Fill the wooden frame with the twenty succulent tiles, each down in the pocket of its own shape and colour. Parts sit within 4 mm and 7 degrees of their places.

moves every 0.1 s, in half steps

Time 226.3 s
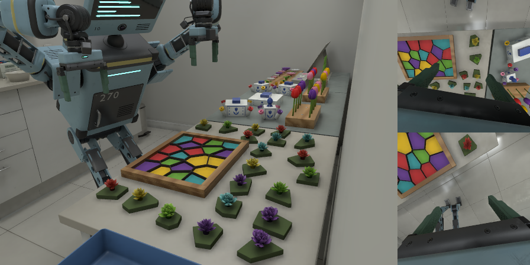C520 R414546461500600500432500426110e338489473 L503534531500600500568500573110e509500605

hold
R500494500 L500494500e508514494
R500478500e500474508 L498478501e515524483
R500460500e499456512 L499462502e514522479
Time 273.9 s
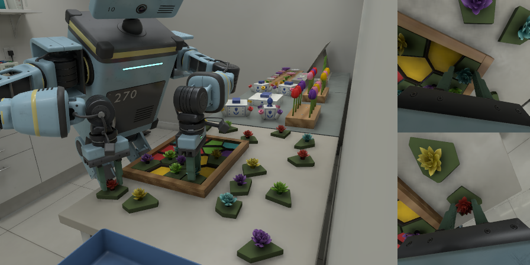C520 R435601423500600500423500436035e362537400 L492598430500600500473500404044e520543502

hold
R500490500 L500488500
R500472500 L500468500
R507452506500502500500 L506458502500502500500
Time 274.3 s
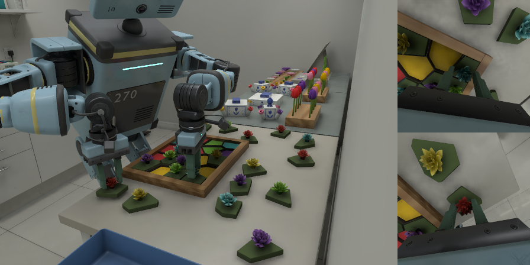C520 R435599423500600500423500436035e362536400 L492595430500600500473500404044e520542502

R518436517500508500500e527472491 L515462506501504498500
R538434536500516500500e554476484 L540474513500512500509
R557450555500524500500e589484479 L574488525500522500500
R573474572500532500500 L604500535500530500500
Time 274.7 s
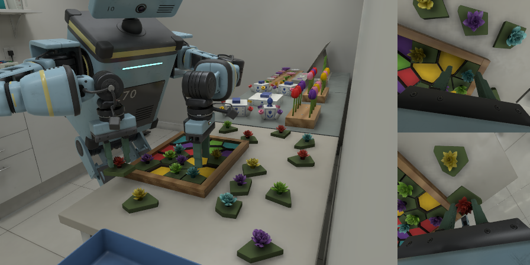C520 R442586431501600500416500445035e373532397 L500589433500600500464500407053e526539506

R581490581499536502500 L619502542500534500500
R584496584500538500500 L627496542500536500500
R583502583500538500500 L627502544502538501500
R583502583501538498500 L625502543500538500500
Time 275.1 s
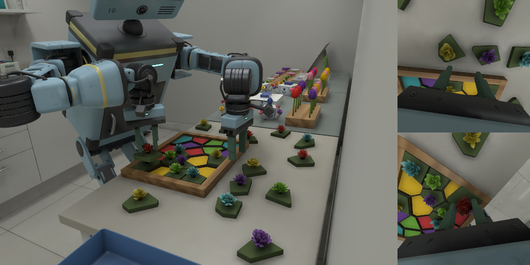C520 R460585448499600499405499470035e403533397 L527590442500600500441500419053e539538518

R583500583501538498500e625500537 L627500544500538500500
R583500583501538498500e616496545 L627500542500538500500
R583500581500538500500e610498552 L627500542500538500500
R578502578502536501500 L623504543500536500500
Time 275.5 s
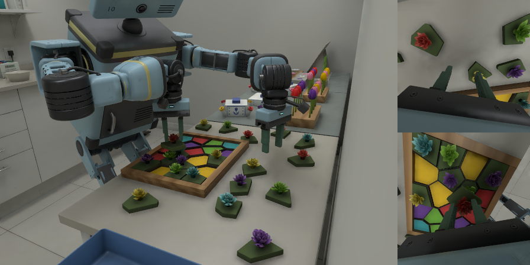C520 R478585466499600499400499498035e429533407 L555590451499600500421500439053e545537528

R570500569501534498500 L617500541501536498500
R555498555501526498500 L599502534499530498500
R539496538501518498500 L574508525498522499500
R521496521501510498500 L544510514500514500500
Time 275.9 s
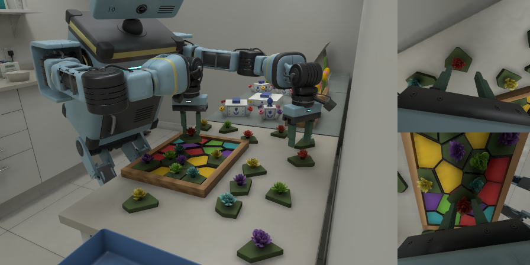C520 R489585478499600500401499517035e443534418 L575590459500600500410500456053e547536531

R508498508 L519510505501508498500
R501498502 L504506499
hold
R500500500500500500500 L500500500
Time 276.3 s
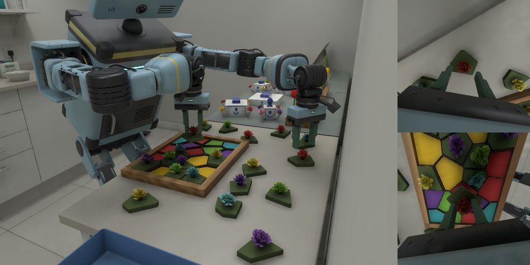C520 R491584480500600500402500520035e445534419 L579592460500600500408500461053e547536530

hold
hold
R500516500 L501516498500500500497
R500534500 L501532496500500500496
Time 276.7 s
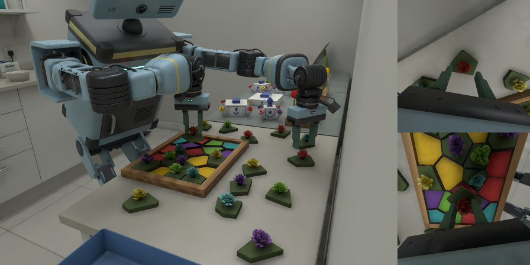C520 R491586480500600500402500520035e445534419 L579593460500600500408500461051e547537530

R500544500 L499540498
R500546500e499518502 L501534498500500500497
R500538500 L500526500
R500530500 L500518500500500500497
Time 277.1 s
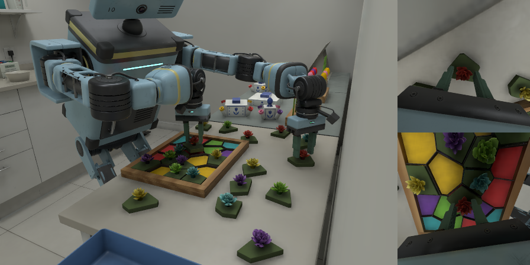C520 R491595480500600500402500520035e444539419 L579601459500600500408500461046e545540529

R500522500 L500508500
R500514500 L500502500500500500497
R500506500 L500500500
L500500500500500500497
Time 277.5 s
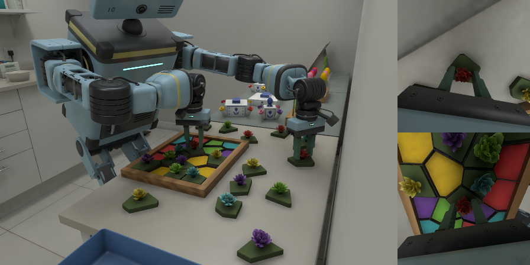C520 R491598480500600500402500520035e444540419 L579602459500600500408500461040e545541529

hold
L500500500500500500497
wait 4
R500500500
hold
hold
hold
R500500500500500500507
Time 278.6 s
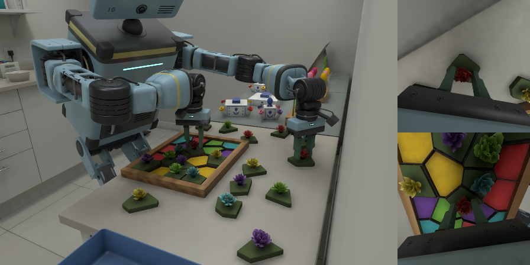C520 R491598480500600500402500520035e444540419 L579602459500600500408500461037e545541529

hold
hold
hold
R500494500 L501492498
R500482500 L498472499
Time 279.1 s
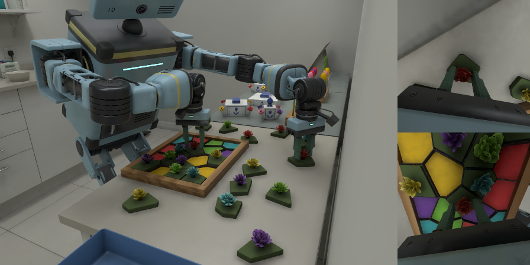C520 R491597480500600500402500520042e444540419 L579601459500600500408500461037e545541529

R501470498 L489448501500498500500
R499462496 L467428507500494500500
R493466490500500500511 L440430514500490500500
R485482473 L415454522500484500500
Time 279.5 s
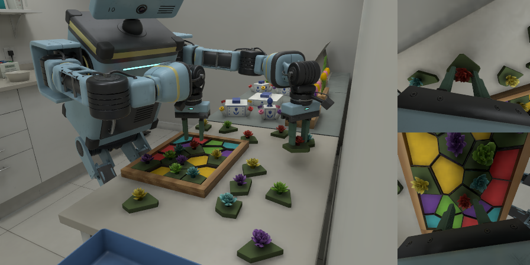C520 R491590479500600500402500520045e443537418 L572588461501600500410500457037e549535535

R478496454 L395478527501482502500
R468500431 L380492529501480502500
R456500413e420494444 L371498530501478502500
R450500403e409490445 L367500529501476502500
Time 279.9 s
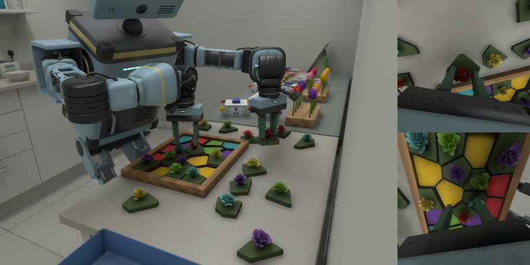C520 R484590465500600500402500520053e431536408 L548585467500600500417500444037e553536544

R451498401e407494453 L367500529501476502500
R451500399e402494458 L369502532502476501500
R451502399 L368502534502476501500
R451500399 L367502531499476502500
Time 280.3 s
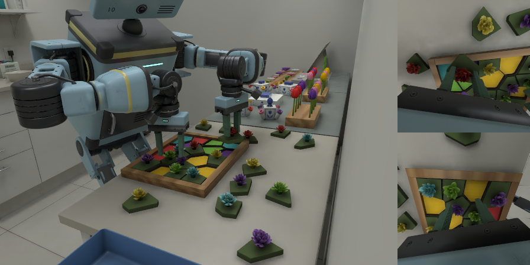C520 R473590443501600500402501520053e410535399 L520585473501600500428501430037e552538543

R451500401 L367500531499478502500
R451500401 L367500531501478502500
R452500404e419490492 L369500530501478502500e469506439
R456502411e432488498 L373502531502478501500
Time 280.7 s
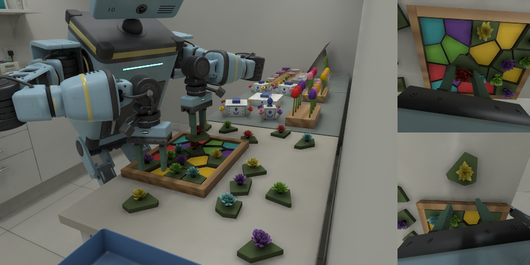C520 R463590422500600500402500520053e390534396 L492585480500600499441500419037e547540533

R463504425 L384500528502480501500
R475506447 L411500521501484502500
R486508467 L442498515499488502500
R494508486 L471498508500494500500
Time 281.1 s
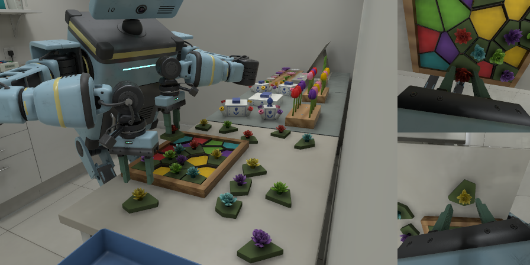C520 R457591410500600500402500520053e381533396 L472585484500600500451500413037e540542521

R497506495 L489498503
hold
hold
hold
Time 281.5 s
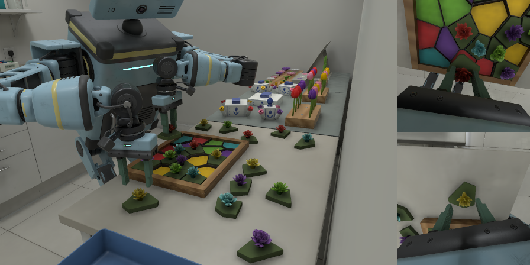C520 R457592409500600500402500520053e381534396 L470584485500600500452500413037e539542519

R499516502 L500516500
R501532504499500502497 L500534500
R501538504 L500546500
R501536504500500500497 L500546500
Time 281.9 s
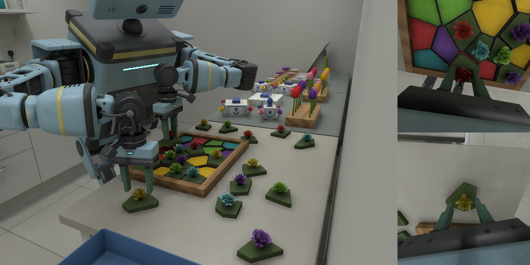C520 R457598410499600500402500520047e382536396 L470592485500600500452500413037e538545520

R499528502 L498540499
R498518499500500500497 L498530501
R500508500 L498520501
R500502500500500500497 L500514500
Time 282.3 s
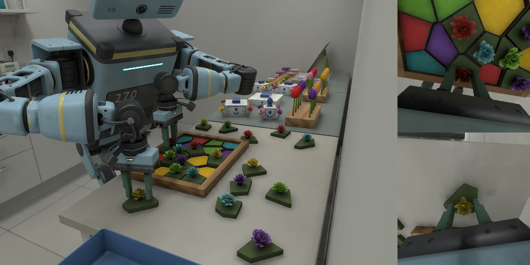C520 R457601410500600500402500520042e382538396 L470598485500600500452500412037e538549521

hold
R500500500500500500497 L500502500
L500500500500498500500
hold
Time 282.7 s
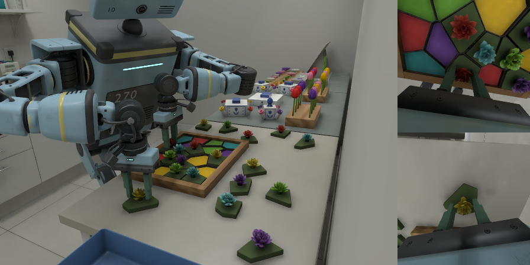C520 R457601410500600500402500520041e382538396 L470598485500600500452500412037e538550521

hold
hold
L500500500500500500507
hold
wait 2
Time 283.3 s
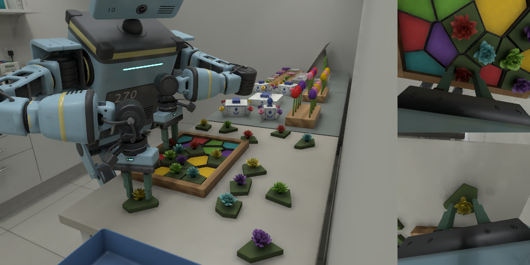C520 R457601410500600500402500520041e382538396 L470598485500600500452500412044e538550521

R500492500 L500490500
R500482500 L500472500
R501466502501498498500 L504460501500502500500
R506450508500496500500 L512462503500504500500
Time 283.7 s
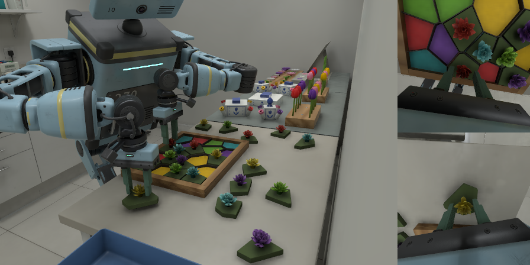C520 R457598410500600500402500519041e381537396 L470593485500600500452500412044e538547521

R514442518500490500500e519470497 L534472512500510500509
R526444534500480500500 L566488523500518500500
R538456550500470500500 L595498533499524502500e557484593
R548474565500460500500 L614500538499528502500e561480617
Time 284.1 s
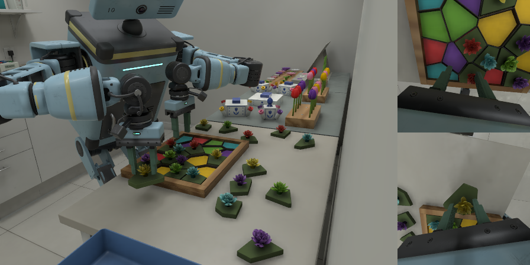C520 R462586417500600500400500505041e388531396 L483590489500600500442500419053e547544533

R550490572502456501500 L622500540500532500500
R552496575502454501500 L622500540500532500500
R554498575500454500500 L622500540500532500500
R556500576500454500500 L624502541500534500500
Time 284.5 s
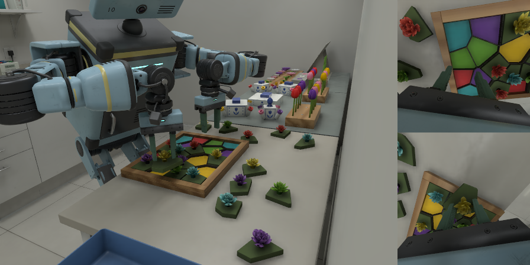C520 R473585433500600500404500472041e404532398 L510590498499600500424499435053e556540560

R554502575500454500500 L622502540500534500500
R554502575500454500500e582498527 L624500539501532498500
R552500575500456500500e582494533 L622500538501532498500
R551498570500458500500e572496533 L622500540500534500500
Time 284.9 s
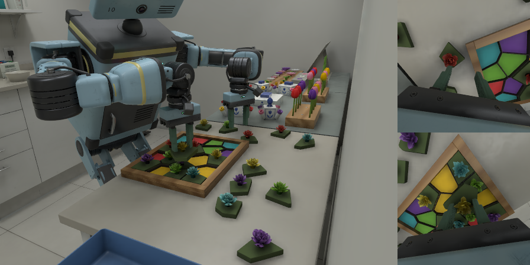C520 R485585449500600500419499441041e423531404 L536590507499600500411500454053e556538581

R545498562501462498500 L624500541500534500500
R536498550501470498500 L622500540499534498500
R525498536500478500500 L618500537499532498500
R514498523502486501500 L614502536500530500500e495486526
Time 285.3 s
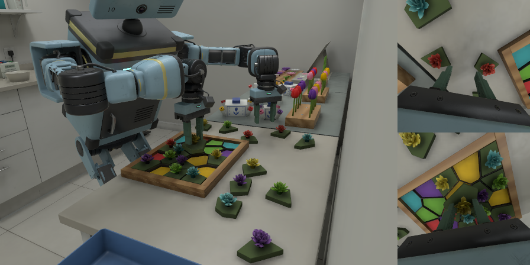C520 R492584460500600499435500424041e434532410 L563590516500600500403500477053e554536593

R507498510 L595506531500526500500e497492512
R503498503500498500500 L566508523501520498500e498500506
L538512513501512498500
L517510505
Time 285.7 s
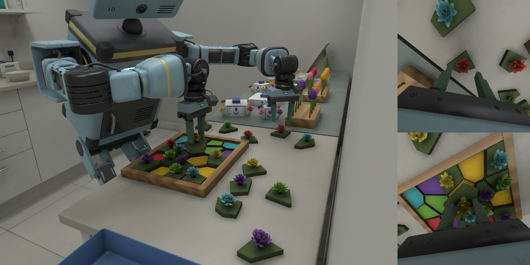C520 R493584462500600500438500422041e436532411 L578592521499600500400499492053e554535594

L504506501
hold
hold
hold
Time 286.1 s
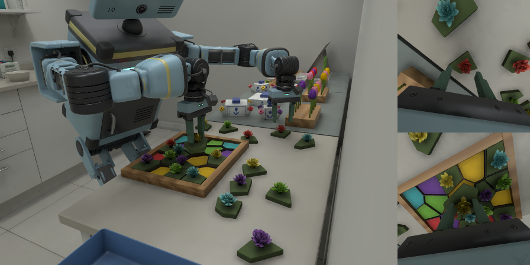C520 R493584462500600500438500422041e436531411 L579592521500600500400500492053e554535594

R501516498 L499502496
R501534498 L500506492500500500497
R501544498500502500500 L498516491
R500546500 L497526495500500500497
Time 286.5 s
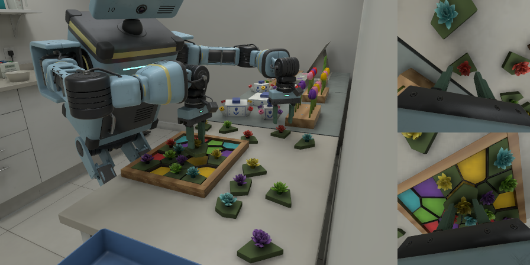C520 R494590462500600500437500422041e435535411 L578594520500600500400500492050e554536593

R500540500 L499534498
R500532500 L500534500500500500497
R500520500e500504500 L500528500
R499514502 L500518500498500499497
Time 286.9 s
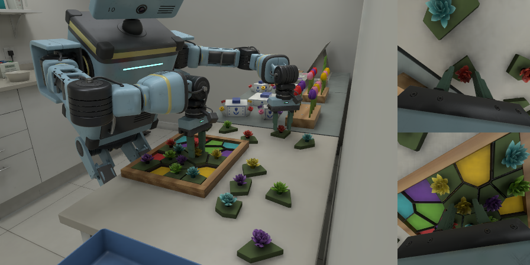C520 R494597462500600500437500422041e435538411 L578601520500600500400500492045e554539592

R500506500
L500502500500500500497
hold
L500500500500500500497
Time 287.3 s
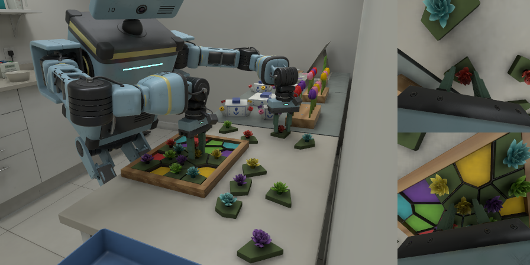C520 R494598462500600500437500422041e435539411 L578602519500600500400500492039e554539593

hold
L500500500500500500497
hold
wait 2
R500502500500500500507
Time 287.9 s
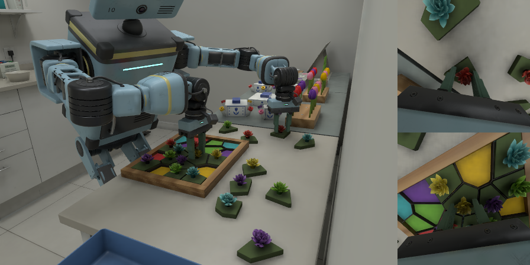C520 R494598462500600500437500422041e435539411 L578602519500600500400500492036e554539593

hold
hold
hold
R500492500 L500486500
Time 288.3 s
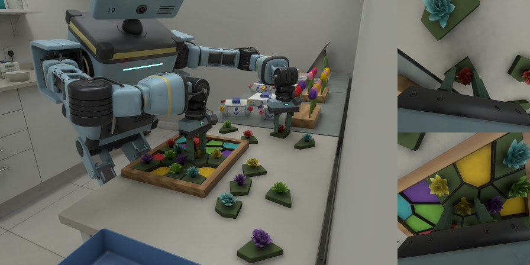C520 R494598462500600500437500422048e435539411 L578602519500600500400500492036e554539593

R500478500 L498462499
R501466498 L487442496500492500500
R501460496 L462436494500478500500
R507466490500498500505 L433450487500460500500e500478506
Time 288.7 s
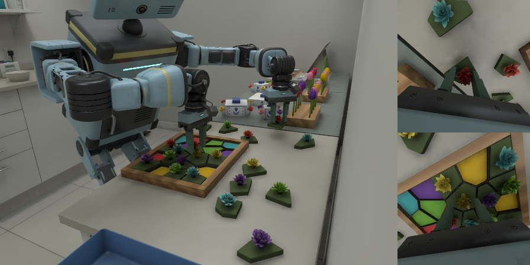C520 R494591461500600500437500422048e435536411 L573590518500600499402500481036e554536594

R519482478 L405476482502442501500
R532496461500498500500 L388494479502430501500
R542500445500496500500 L384500478500428500500
R549500437500494500500e503492503 L385500480500428500500
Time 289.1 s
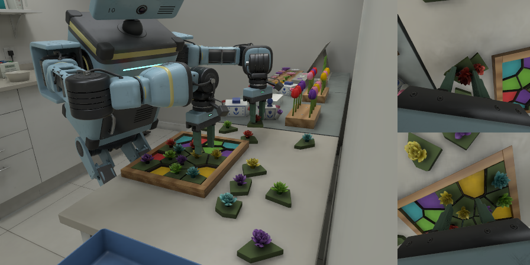C520 R501590452500600500439500421053e436535411 L549588514501600500423500436036e555535592

R554500432500494500500e509488507 L385502480501430502500
R555500428498494499500 L388502479501430502500
R555502430498494499500 L389502479502430501500
R554500434 L389498479500432500500
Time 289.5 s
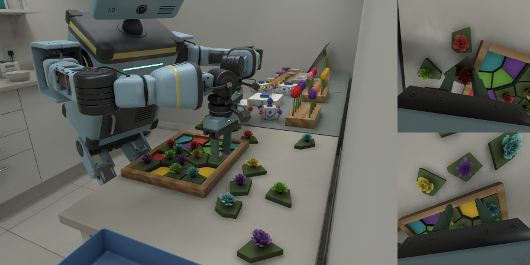C520 R513589437500600500443500418053e439533414 L525588510501600500465501406036e556537582

R549502437501496498500 L389500479500432500500
R545504442501494498500 L391502480500430500500e499512408
R537506450498496499500 L401506483499436502500
R526508466498498499500 L423510487499452502500
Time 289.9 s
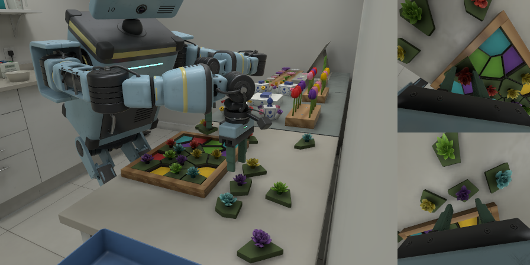C520 R522590426500600500445500416053e445534419 L503589506500600500511500401036e556540563

R516508482 L450516492502468501500
R508506492 L476514495502482501500
L492512498
R502502501
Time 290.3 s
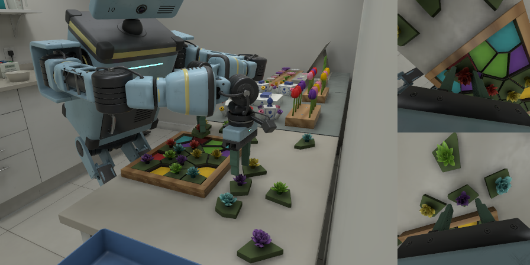C520 R524592424500600500445500416053e447534421 L498592505500600501522501402036e555544556

hold
hold
R499516502 L500510500
R499532502500500500497 L500520500
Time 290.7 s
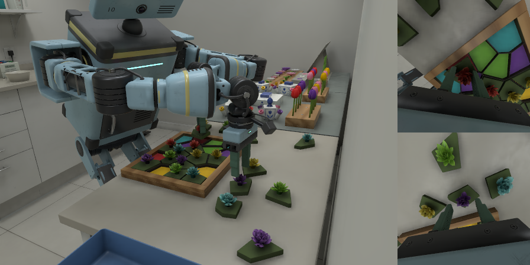C520 R524594424500600500445500416053e447535421 L498593505500600500522500402036e555544556

R499538502 L500526500
R502534501 L500524500
R502528501500500500497 L499520502
R499518502 L501514502498500499500
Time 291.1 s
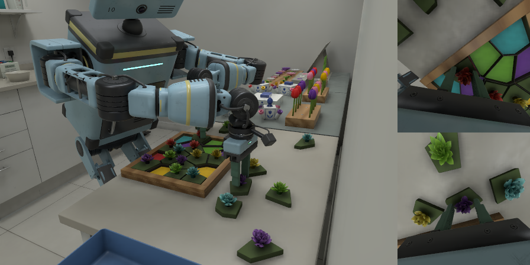C520 R524600424500600500445500416047e447539422 L498598505500600501522501402036e554547557

R500508500500498500497 L500508500
R500502500 L500502500
R500500500500500500497
hold
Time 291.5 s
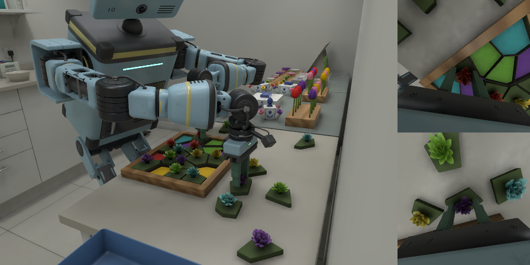C520 R524601424500600500446500416041e447540422 L498599505500600500522499402036e554548558

R500500500500500500497
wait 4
L500502500502500501507
hold
L500500500500500500500
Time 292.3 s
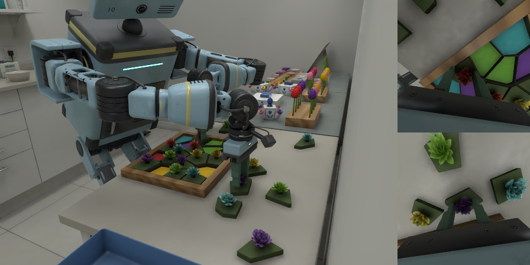C520 R524601424500600500446500416041e447540422 L498599505500600500522500402043e554548558

hold
R500492500 L500488500
R500476500e499480496 L501470498
R496456505498502499500 L504460499e505470495
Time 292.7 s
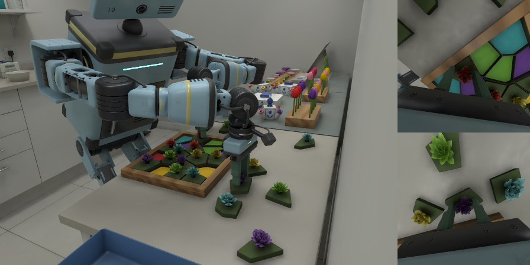C520 R524600424500600500446500416041e447538422 L498597505500600500522500402043e555546557

R492442514500506500500 L511460499500502500500
R483438533500514500500 L532470497500506500510
R472446555500524500500 L562486493500510500500
R462466575500530500500 L592498490500514500500
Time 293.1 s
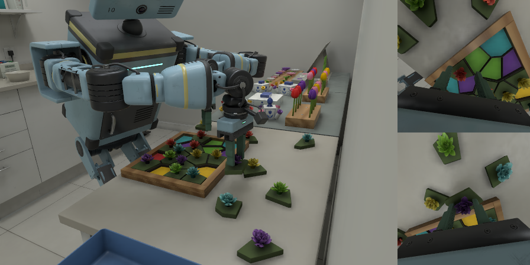C520 R520587431500600499437500422041e444532418 L505590504500600500518500402053e556541562

R455484585502536501500e483492485 L613500488500518500500
R451496592502540501500e485496487 L624500487500518500500
R449500594500540500500e493500494 L625500485500520500500
R448504596500540500500e500504500 L627502486500520500500
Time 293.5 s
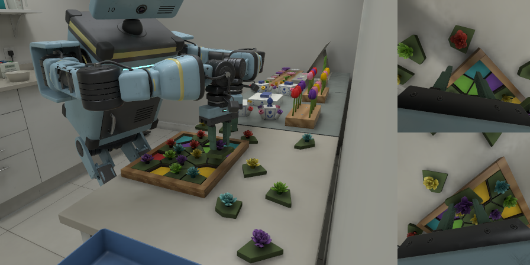C520 R510585451501600499418500442041e441531415 L531590501499600500504500400053e557539574

R451500594502538501500e503502503 L624500487499520498500
R451502594502538501500 L624502487499520498500
R451500594502540501500 L627500486498520499500
R451500594502540501500 L627500484498520499500
